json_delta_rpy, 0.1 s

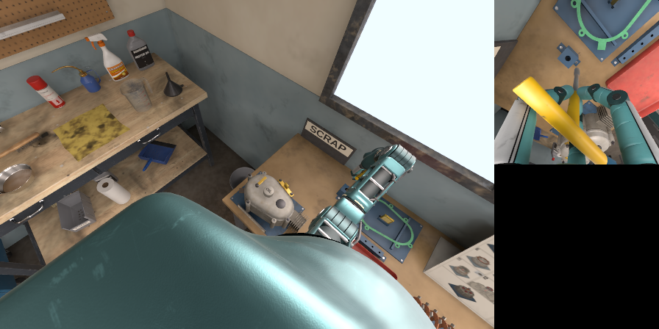R 640 -1 209, 0 0 -100, -96 -26 0, 7, tips 0 -14 150, 8 5 149, -10 6 149. Base. Camera 83 49 900, 36 37 -86, 72 -69 0

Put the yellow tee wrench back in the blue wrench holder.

{"arm": {"grip": 0.17}, "base": {"forward": 12.4, "left": 0.0, "turn_left": 0.0}}
